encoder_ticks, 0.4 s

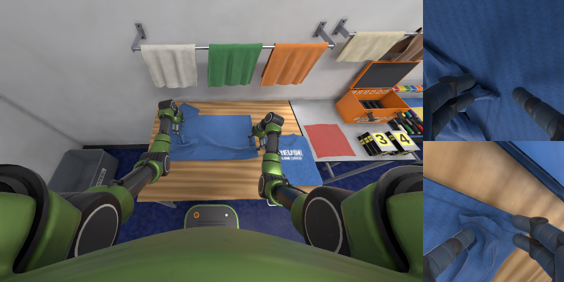R joints 13 17 81 24 -90 137, 532 -287 859, -36 0 -93, -75 -59 29, 41, tips 0 -30 145, 12 28 147, -12 28 147. L joints 2 31 61 14 -71 159, 648 216 862, -29 -1 -96, 91 -32 -28, 41, tips 0 30 146, 12 -29 147, -12 -29 147. Torso joints 688. Base. Head 0 60. Camera 102 0 1677, 50 0 -87, 0 -100 0
2191,2237,2971,2324,1025,3609,41,0,-30,145,12,28,147,-12,28,147,2071,2396,2740,2206,1242,3858,41,0,30,146,12,-29,147,-12,-29,147,688,0,0,2048,2047,2732

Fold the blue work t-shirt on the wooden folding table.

2199,2203,3090,2362,1077,3583,42,0,-30,145,12,29,147,-12,29,147,2069,2334,2905,2225,1279,3822,42,0,30,146,12,-29,147,-12,-29,147,688,0,0,2048,2047,2732
